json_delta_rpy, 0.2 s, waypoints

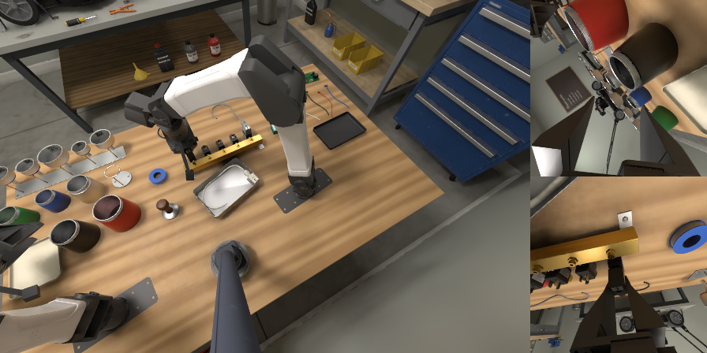R 360 -54 881, 47 -5 -88, 11 99 0, 20. L 302 356 931, 72 -53 -45, 13 74 -66, 75. Camera -107 -36 1446, 39 -27 -88, -56 -83 0

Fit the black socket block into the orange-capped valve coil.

{"right": {"position": {"x": 0.2, "y": 0.0, "z": -3.9}, "rotation": {"roll": -0.3, "pitch": 0.3, "yaw": 0.2}, "grip": 0.14}, "left": {"position": {"x": 0.0, "y": -0.1, "z": 0.0}}}
